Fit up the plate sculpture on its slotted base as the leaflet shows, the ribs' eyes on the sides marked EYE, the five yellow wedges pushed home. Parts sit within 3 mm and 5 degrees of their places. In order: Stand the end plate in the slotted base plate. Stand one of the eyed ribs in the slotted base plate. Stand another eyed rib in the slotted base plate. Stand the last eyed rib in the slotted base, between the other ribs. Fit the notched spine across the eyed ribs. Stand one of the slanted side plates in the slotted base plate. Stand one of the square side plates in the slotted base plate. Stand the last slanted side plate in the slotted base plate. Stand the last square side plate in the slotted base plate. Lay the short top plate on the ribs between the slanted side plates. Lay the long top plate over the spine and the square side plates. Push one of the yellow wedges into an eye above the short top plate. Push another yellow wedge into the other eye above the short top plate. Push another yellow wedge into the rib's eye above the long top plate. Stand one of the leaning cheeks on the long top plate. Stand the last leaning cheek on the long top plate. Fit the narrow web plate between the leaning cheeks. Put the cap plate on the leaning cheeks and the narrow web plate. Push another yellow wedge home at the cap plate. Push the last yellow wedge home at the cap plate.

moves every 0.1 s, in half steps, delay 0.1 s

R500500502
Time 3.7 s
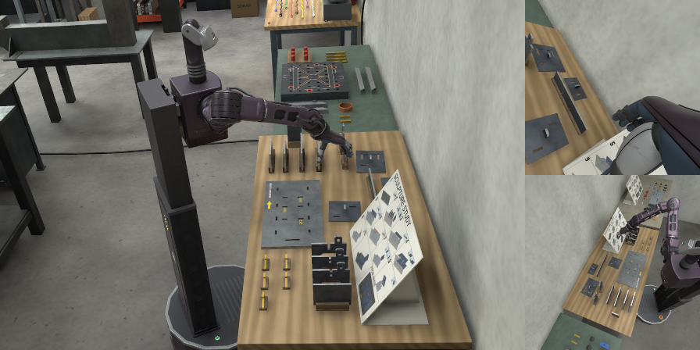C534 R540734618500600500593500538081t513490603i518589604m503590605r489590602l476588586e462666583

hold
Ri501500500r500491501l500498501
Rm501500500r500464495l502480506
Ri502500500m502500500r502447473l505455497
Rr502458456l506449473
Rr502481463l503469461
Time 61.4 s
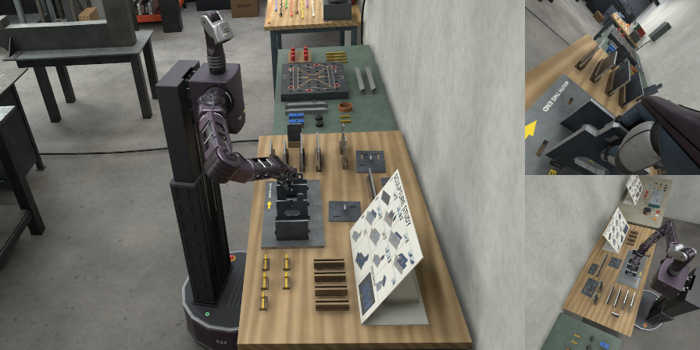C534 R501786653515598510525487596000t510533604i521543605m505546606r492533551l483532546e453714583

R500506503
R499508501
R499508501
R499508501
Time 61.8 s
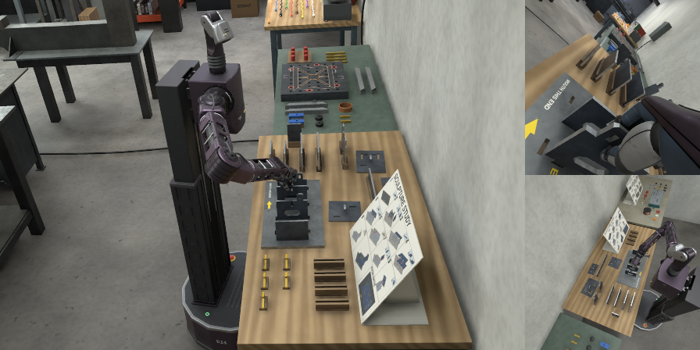C534 R501789653515598510525487596000t510533604i521543605m505546606r492533551l483532546e454715583

R500508503
R500506503499500499500
R500506503
R500506503
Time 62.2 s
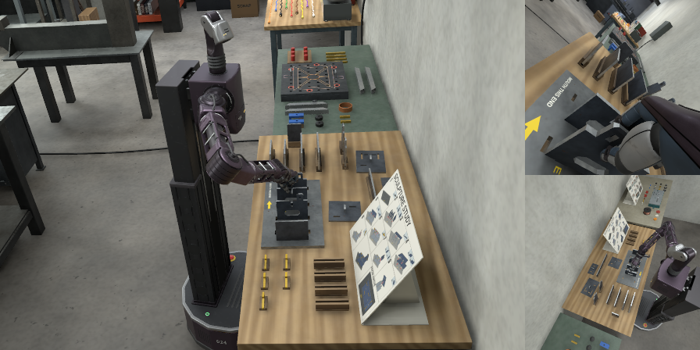C534 R502790653515598509525487596000t510533604i521543605m505546606r492533551l483532546e454716584

R500506503
R499506501
R499506501
R500498503
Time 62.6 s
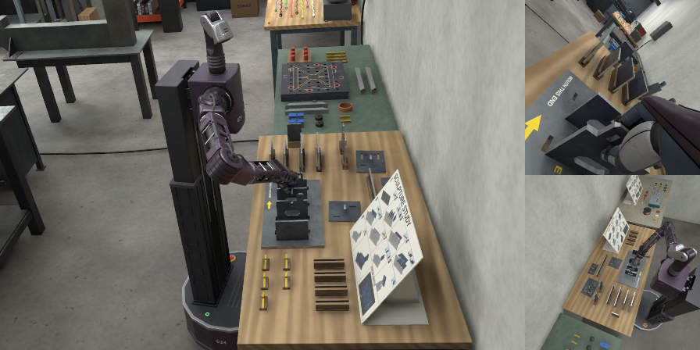C534 R501791653516598509525487596000t510533604i521543605m505546606r492533551l483532546e455716584

hold
R500498503
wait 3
R499500501t505526487i495486493m499487493l499500500
Rt500503499i500499499m500499499l499500500
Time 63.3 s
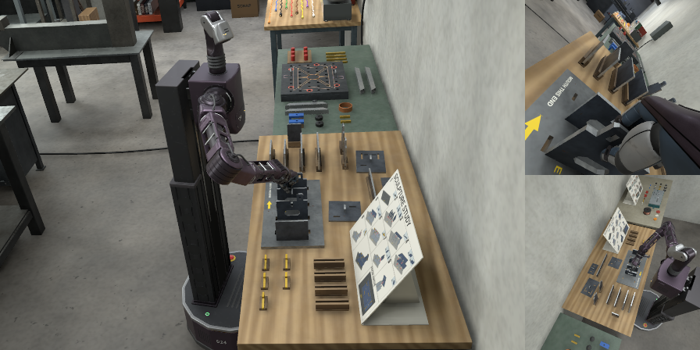C534 R502790653515598509525487596000t510532604i521543606m507547606r492533551l482532546e454716584

R499498501t500498500i500502500m500502500l501500500
Rt500496500i500504500m498504500l501500500
Rt501492500i500509500m499508500r500500501l501500501
R499496501t502490500i500512499m499509499r500500502l500500503
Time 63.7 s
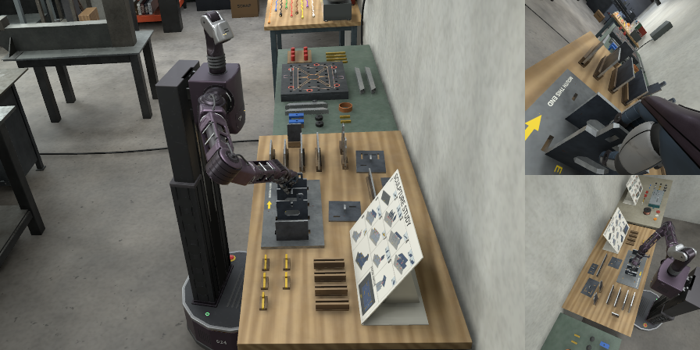C534 R501790653515598509525487596009t510528604i521548605m506551606r492533551l483532546e454716584

R499476501t502494500i499509500m500505499
R501452501t501498500r500500502
R510426504500504500500i499501500r500500502l500501502
R521414507499510499500l500500501
